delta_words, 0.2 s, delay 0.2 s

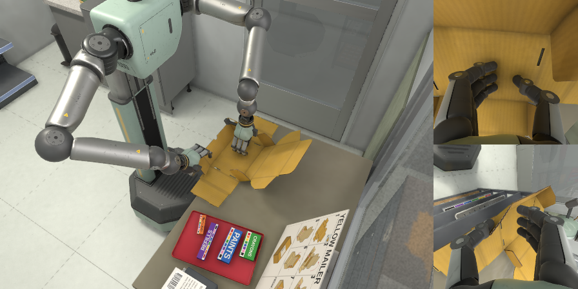R -86 1029 779, 41 71 58, 41 -71 58, 40, tips 0 -30 145, 23 28 147, 0 28 147, -23 28 147. L 91 1075 883, -1 100 -3, 56 2 83, 26, tips 0 21 142, 23 -23 145, 0 -23 145, -23 -21 145. Base. Camera 1934, -2 77 64, 100 3 0

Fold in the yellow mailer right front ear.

R right 56 up 17 away 20 tipaway 1 tipright 1 close 1t500501500i500500500m500500500r500500500 L down 17 away 2 tipaway 0 open 12t500506503i500497502m500495502r500495502 B500500500
